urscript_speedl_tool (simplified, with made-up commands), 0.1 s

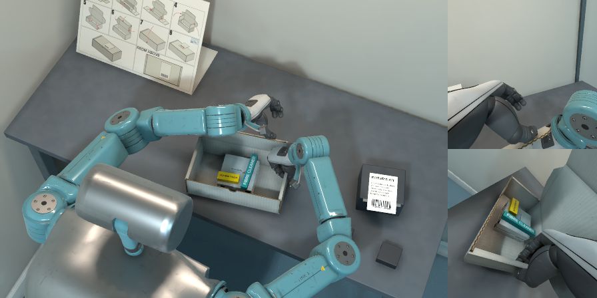R 146 1597 898, 18 98 -3, -76 16 63, 6, tips 10 33 123, 20 50 124, 4 59 125. L 109 1382 921, 48 88 -4, -25 9 -96, 47, tips 16 -18 124, 21 -80 125, 4 -80 125. Base. Camera 2454, -1 85 52, 100 1 0

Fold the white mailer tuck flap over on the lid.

right: speedl(in_tool([0.000, 0.000, 0.000, 0.00, 0.00, 0.00]), a=5)
right: rq_move(255)
right: set_thumb([0.000, 0.000, 0.000])
right: set_index([0.000, 0.000, 0.000])
right: set_middle([0.000, 0.000, 0.000])
left: speedl(in_tool([-0.035, 0.052, 0.069, 0.00, 0.00, 0.00]), a=5)
left: rq_move(111)
left: set_thumb([-0.005, 0.012, 0.003])
left: set_index([0.000, 0.000, 0.000])
left: set_middle([0.000, 0.000, 0.000])
set_base([0.000, 0.000, 0.00])
